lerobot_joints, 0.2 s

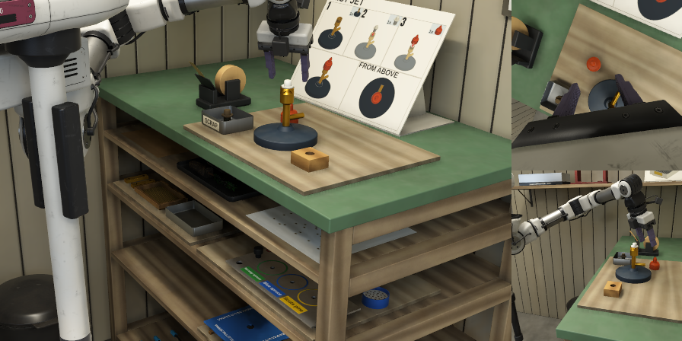R joints -35 109 76 93 93 97 -76, 810 -102 141, 37 12 -92, 30 -95 0, 66. Torso joints 535. Base. Camera -562 -996 556, 76 54 -37, 59 -81 2
{"j1.pos": -35.1, "j2.pos": 108.7, "j3.pos": 76.1, "j4.pos": 93.1, "j5.pos": 92.7, "j6.pos": 97.3, "j7.pos": -76.3, "grip.pos": 60, "t1.pos": 535.5, "forward.pos": 0.0, "left.pos": 0.0, "turn_left.pos": 0.0}

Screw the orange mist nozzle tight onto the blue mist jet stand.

{"j1.pos": -29.8, "j2.pos": 106.2, "j3.pos": 79.2, "j4.pos": 79.0, "j5.pos": 86.9, "j6.pos": 102.1, "j7.pos": -83.1, "grip.pos": 60, "t1.pos": 535.5, "forward.pos": 0.1, "left.pos": 0.0, "turn_left.pos": 0.0}
